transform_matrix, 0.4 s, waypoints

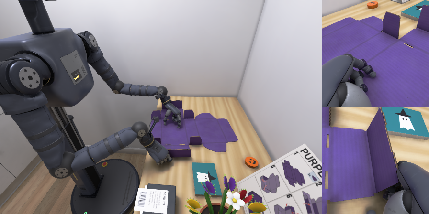R 466 -121 2, -8 28 -96, 85 -49 -22, 27, tips 17 17 107, 16 76 107, 6 44 74, -10 40 66, -21 39 60. L 529 109 16, -14 -45 -88, -94 34 -2, 50, tips 19 -1 124, 16 -88 126, 7 -44 74, -10 -40 65, -21 -39 58. Base. Camera 520 -613 660, -6 82 -57, 100 5 -4
right matrix: 0.527 0.846 -0.084 0.466 0.826 -0.487 0.284 -0.121 0.199 -0.219 -0.955 0.002; gripper: 0.027; thumb: 0.017 0.017 0.107; index: 0.016 0.076 0.107; middle: 0.006 0.044 0.074; ring: -0.010 0.040 0.066; little: -0.021 0.039 0.060
left matrix: -0.309 -0.940 -0.144 0.529 -0.827 0.341 -0.448 0.109 0.470 -0.020 -0.883 0.016; gripper: 0.050; thumb: 0.019 -0.001 0.124; index: 0.016 -0.088 0.126; middle: 0.007 -0.044 0.074; ring: -0.010 -0.040 0.065; little: -0.021 -0.039 0.058
base: 0.000 0.000 0.000

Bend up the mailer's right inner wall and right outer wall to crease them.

right matrix: 0.424 0.901 -0.096 0.465 0.871 -0.376 0.317 -0.114 0.249 -0.218 -0.944 0.016; thumb: 0.016 0.017 0.107; index: 0.016 0.075 0.108; ring: -0.010 0.040 0.065
left matrix: -0.308 -0.940 -0.144 0.525 -0.828 0.339 -0.446 0.107 0.468 -0.018 -0.883 0.000; gripper: 0.048; thumb: 0.015 -0.004 0.124; index: 0.015 -0.090 0.125; middle: 0.007 -0.044 0.073
